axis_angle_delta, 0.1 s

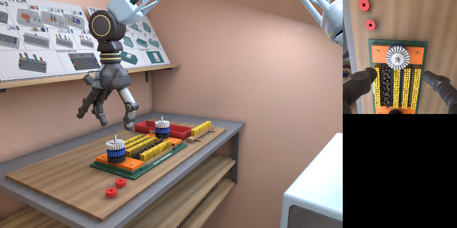R 717 121 168, 1 0 -100, 99 16 1, 80, tips 0 -53 176, 30 124 157, 0 51 178, -30 124 157. Camera 67 575 376, 66 -72 -24, -74 -67 -2

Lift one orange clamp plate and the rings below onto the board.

position: 0.0 0.0 0.0; gripper: 13.2; thumb: 0.0 -3.4 -0.2; index: 0.0 -0.2 0.1; middle: 0.0 3.3 -0.2; ring: 0.0 -0.2 0.2
